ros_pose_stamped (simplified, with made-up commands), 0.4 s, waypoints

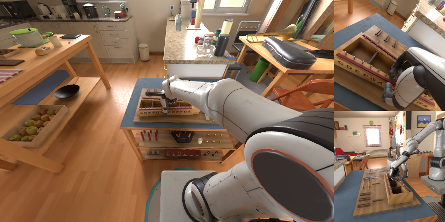R 528 175 800, -7 9 -99, 100 1 -7, 10, tips 24 44 155, 25 89 156, 9 62 101, -14 58 89, -31 56 82. Base. Head 0 48. Camera 20 157 1349, 67 0 -74, 0 -100 0
pose: {position: {x: 0.5284, y: 0.1747, z: 0.8004}, orientation: {x: -0.703, y: -0.708, z: -0.008, w: 0.058}}
gripper: {position: 0.0099}
thumb: {thumb_x: 0.0239, thumb_y: 0.0445, thumb_z: 0.1548}
index: {index_x: 0.0247, index_y: 0.0895, index_z: 0.1561}
middle: {middle_x: 0.0092, middle_y: 0.0619, middle_z: 0.1009}
ring: {ring_x: -0.0139, ring_y: 0.0584, ring_z: 0.0890}
little: {little_x: -0.0311, little_y: 0.0564, little_z: 0.0821}
base: {forward: 0.0000, left: 0.0000, turn_left: 0.000}
head: {pan: 0.001, tilt: 0.836}

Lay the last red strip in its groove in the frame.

pose: {position: {x: 0.5284, y: 0.1747, z: 0.8064}, orientation: {x: -0.703, y: -0.708, z: -0.009, w: 0.059}}
gripper: {position: 0.0092}
thumb: {thumb_x: 0.0240, thumb_y: 0.0446, thumb_z: 0.1549}
index: {index_x: 0.0243, index_y: 0.0897, index_z: 0.1562}
middle: {middle_x: 0.0091, middle_y: 0.0618, middle_z: 0.1052}
ring: {ring_x: -0.0139, ring_y: 0.0584, ring_z: 0.0920}
little: {little_x: -0.0302, little_y: 0.0558, little_z: 0.0847}
base: {forward: -0.0001, left: -0.0001, turn_left: 0.000}
head: {pan: 0.003, tilt: 0.837}
